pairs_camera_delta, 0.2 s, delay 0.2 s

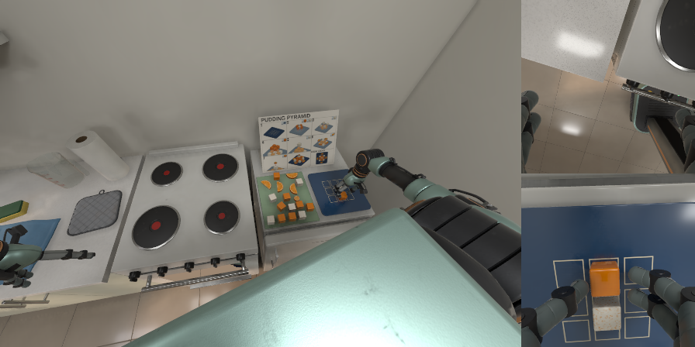R 404 92 836, -3 63 77, -98 11 -13, 37, tips 0 -27 146, 12 27 147, -12 27 146. L -567 261 485, 0 59 81, 91 -33 24, 126, tips 0 75 145, 12 -74 147, -12 -74 147. Base. Head -24 54. Camera 790, 0 -59 -81

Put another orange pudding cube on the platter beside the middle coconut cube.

R: position x=-87 y=+3 z=-24 rotation rx=+1.0 ry=-4.4 rz=-6.1 grip=+1 thumb thumb_x=+0 thumb_y=-1 thumb_z=+0 index index_x=+0 index_y=+0 index_z=+0 middle middle_x=+0 middle_y=+1 middle_z=+0 | L: position x=+0 y=+0 z=+0 rotation rx=+0.1 ry=+0.0 rz=+0.0 | base forward=+0 left=+0 turn_left=+0.0
